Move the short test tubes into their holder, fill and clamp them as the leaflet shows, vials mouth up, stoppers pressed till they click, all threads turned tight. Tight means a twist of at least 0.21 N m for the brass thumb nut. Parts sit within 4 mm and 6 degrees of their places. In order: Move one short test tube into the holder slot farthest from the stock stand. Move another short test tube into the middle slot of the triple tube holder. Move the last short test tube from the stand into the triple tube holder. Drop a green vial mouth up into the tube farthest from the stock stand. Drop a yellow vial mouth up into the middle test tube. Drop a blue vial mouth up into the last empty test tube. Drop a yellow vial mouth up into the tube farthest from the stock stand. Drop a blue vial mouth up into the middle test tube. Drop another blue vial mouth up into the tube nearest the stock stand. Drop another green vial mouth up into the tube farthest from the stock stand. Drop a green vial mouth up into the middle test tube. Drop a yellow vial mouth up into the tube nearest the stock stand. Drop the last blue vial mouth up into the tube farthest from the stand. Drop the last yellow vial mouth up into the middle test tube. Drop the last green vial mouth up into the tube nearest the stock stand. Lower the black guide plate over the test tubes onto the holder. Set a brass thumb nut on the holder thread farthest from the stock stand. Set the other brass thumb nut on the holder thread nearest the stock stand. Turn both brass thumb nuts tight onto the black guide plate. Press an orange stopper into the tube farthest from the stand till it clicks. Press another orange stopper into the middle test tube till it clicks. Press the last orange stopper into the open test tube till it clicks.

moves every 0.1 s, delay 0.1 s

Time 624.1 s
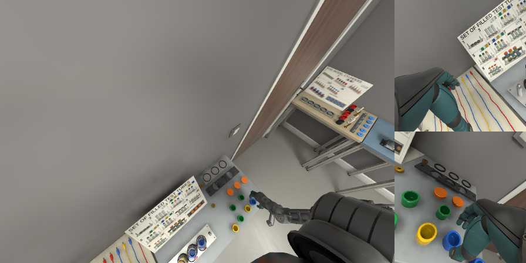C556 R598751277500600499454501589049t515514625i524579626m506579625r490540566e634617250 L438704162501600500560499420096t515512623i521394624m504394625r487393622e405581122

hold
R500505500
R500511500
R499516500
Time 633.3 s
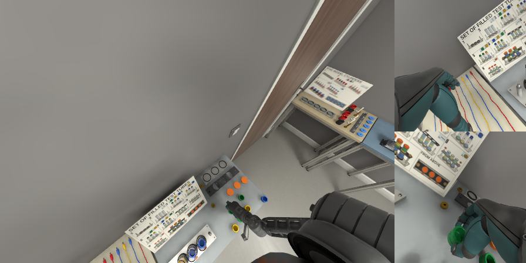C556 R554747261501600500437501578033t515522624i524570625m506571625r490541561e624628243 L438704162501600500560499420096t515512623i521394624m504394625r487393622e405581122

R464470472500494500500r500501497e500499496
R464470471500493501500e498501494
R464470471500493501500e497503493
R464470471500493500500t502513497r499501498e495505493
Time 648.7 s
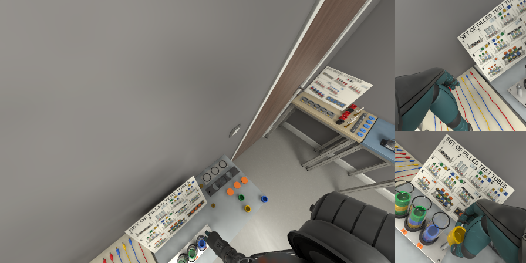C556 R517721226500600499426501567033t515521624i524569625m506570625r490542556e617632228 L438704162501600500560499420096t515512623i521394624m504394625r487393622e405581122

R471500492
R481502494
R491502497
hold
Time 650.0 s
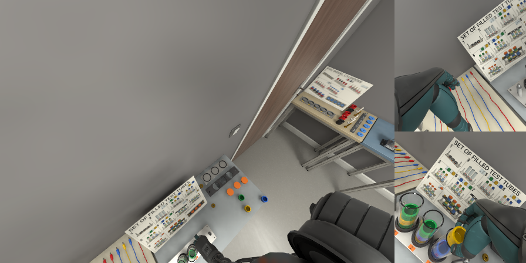C556 R506726222500600499426501567034t515521624i524569626m506570625r490543556e605638224 L438704162501600500560499420096t515512623i521394624m504394625r487393622e405581122

Rt500497500i500503500m500503500r500499500
R501499500t500495500i500505500m500505500
R504493502t500493499i500509499m500509500r500499504
R510487506500502500500t501496500i500507500m500506500r500499505
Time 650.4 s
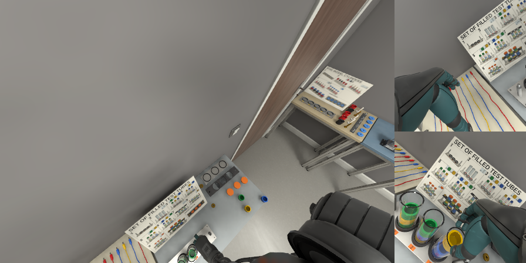C556 R506726222500600499426501567042t514517625i524574626m506574625r490542556e605638224 L438704162501600500560499420096t515512623i521394624m504394625r487393622e405581122

R523490512500504500500t501499500i499504500r500499505
R536497518500506500500r500499506
R544504522500509499500t500501500e528484513
R547509524500511499500
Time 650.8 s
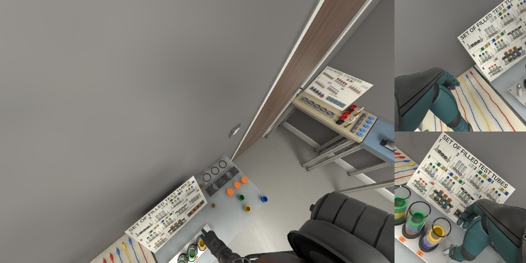C556 R518723228500600498431501572050t515514624i523579625m506579625r490540564e613634226 L438704162501600500560499420096t515512623i521394624m504394625r487393622e405581122

R547512525500512500500
R547513524500512500500r500500501
R547514524501513500500
R547514524501514500500e515486508
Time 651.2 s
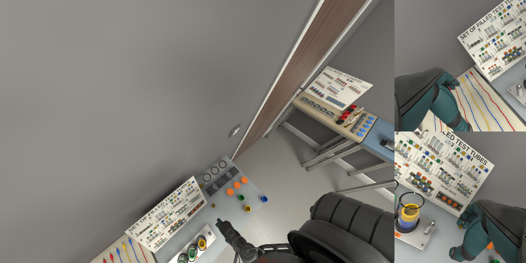C556 R538728239500600498445502584049t515515624i523579625m506579625r490540566e623627231 L438704162501600500560499420096t515512623i521394624m504394625r487393622e405581122

R547513524500515500500e513487508
R547513525500516499500e512488506
R547514524500516499500e510490504
R547513524501516500500e508491504
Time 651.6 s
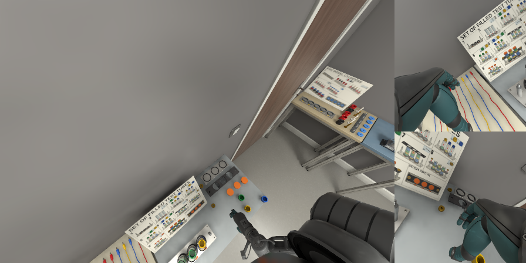C556 R558734249500600498465502594049t515515624i523579625m506579625r490540566e629621234 L438704162501600500560499420096t515512623i521394624m504394625r487393622e405581122

R547513524501515500500
R547513524500515499500
R547513524500515499500
R547513525501515500500
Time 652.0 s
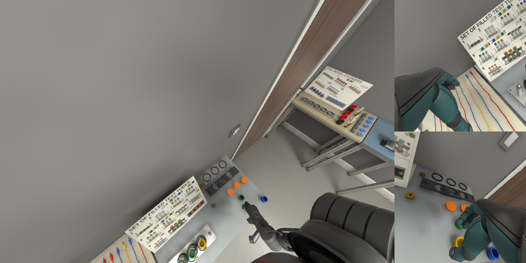C556 R578740259500600498488502599049t515515624i523579625m506579625r490540566e632617235 L438704162501600500560499420096t515512623i521394624m504394625r487393622e405581122

R547513524501514500500e503497507
R547513524500513499500e503498509
R547513525500512499500e502500509
R546513524500511500500
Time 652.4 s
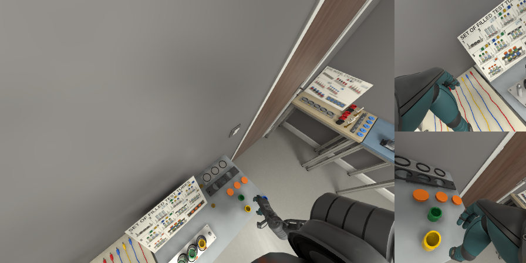C556 R598746270500600499508501600049t515515624i523579625m506579625r490540566e634616238 L438704162501600500560499420096t515512623i521394624m504394625r487393622e405581122

R542512522500509500500
R536510518500507499500
R527507514500504499500
R518505509500503500500
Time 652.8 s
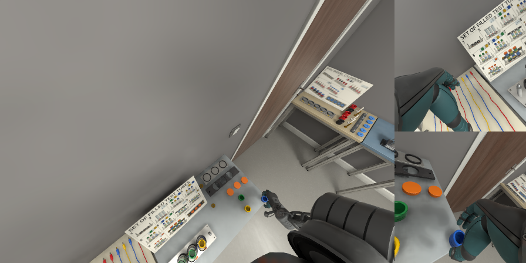C556 R615750279500600499520501598049t515515624i523579625m506579625r490540566e634616241 L438704162501600500560499420096t515512623i521394624m504394625r487393622e405581122

R509503504
R503501501
hold
hold
R499505500
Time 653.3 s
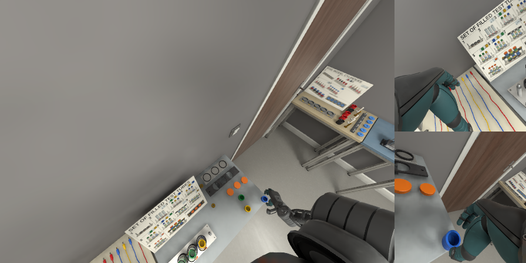C556 R619751281500600499522501598049t515515624i523579625m506579625r490540566e634617242 L438704162501600500560499420096t515512623i521394624m504394625r487393622e405581122

R499511500
R499516499
R500516499t500505500i500495500m500495500
R500512500
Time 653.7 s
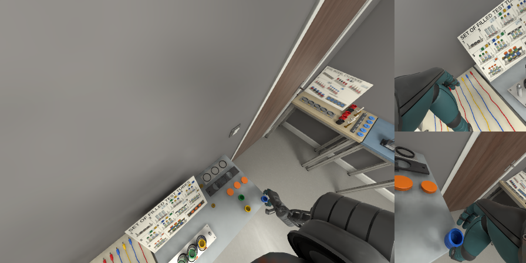C556 R619755281500600499522501598049t515515624i523579625m506579625r490540566e631620241 L438704162501600500560499420096t515512623i521394624m504394625r487393622e405581122

R500507501t500505500i500495500m500495500
R500503500500500499500t500504500i500495500m500496500
Rt500504500i500495500m500496500
Rt500504500i500495500m500496500
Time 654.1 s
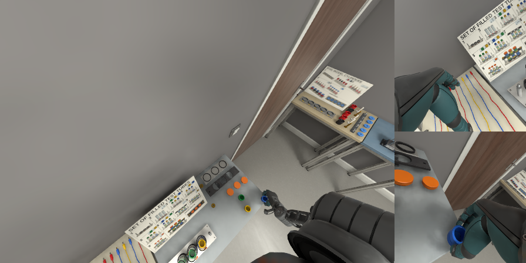C556 R619759281500600499522501598038t515520624i523573626m506573625r490540566e628624241 L438704162501600500560499420096t515512623i521394624m504394625r487393622e405581122

Rt500499500i500499500m500495500
Rt500504499i500498499m500499499r500500499
R500499500t501510498i500496499m500498499r500500497
R498491498t501516497i499494499m500497499e507492503
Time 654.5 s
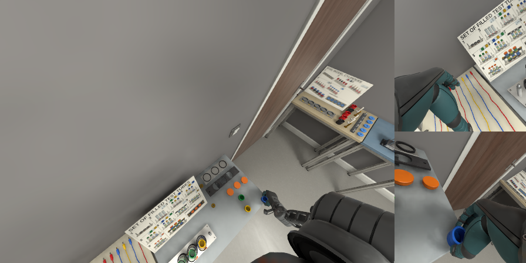C556 R619759281501600499522501598035t515520624i524571625m506570625r490540566e628624241 L438704162501600500560499420096t515512623i521394624m504394625r487393622e405581122

R493482496500499500500t501514498m500495499r500500497
R482479489500496500500i499492498m500494498r500500497
R469480482500494500500m500493498r500500497
R459481477500492500500t501512497r500500497
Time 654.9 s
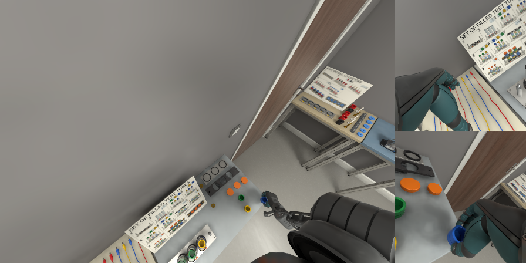C556 R613752277501600499518501598033t515522625i524571625m506571625r490540561e632619241 L438704162501600500560499420096t515512623i521394624m504394625r487393622e405581122

R455482475500490500500r500500497
R454482474500489501500e502495494
R454482474500488501500i499493499r500501498e501497496
R454482474500487500500e500499495
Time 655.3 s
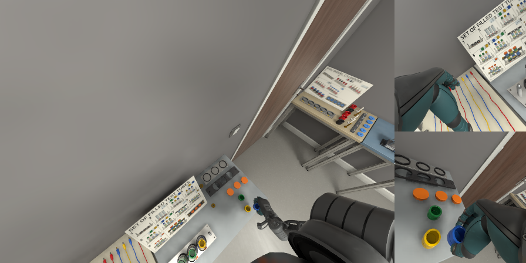C556 R594744266501600499504501600033t515522624i524570625m506570625r490540558e634616237 L438704162501600500560499420096t515512623i521394624m504394625r487393622e405581122

R454483474500487500500e499501494
R454483474500486501500r500501499
R454483474500485501500
R454482474500484500500
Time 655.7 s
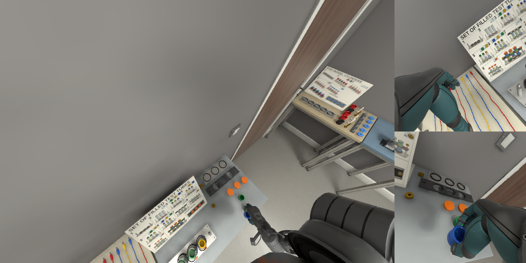C556 R574736255501600499483501599033t515522624i524570626m506570625r490542557e633616235 L438704162501600500560499420096t515512623i521394624m504394625r487393622e405581122

R454482474500484500500r499501499
R455482474500484501500
R455483474500484501500e493509498
R454483474500484500500
